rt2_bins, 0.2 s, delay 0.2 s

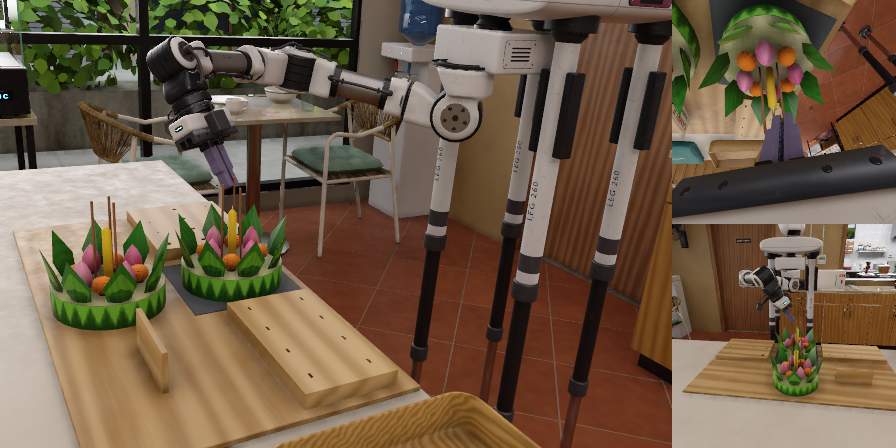R 778 49 185, -27 47 -84, -87 -49 1, 3. Base. Camera 1206 1078 517, -50 -79 -34, -86 51 6

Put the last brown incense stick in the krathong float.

0 128 128 125 128 128 128 255 128 128 128
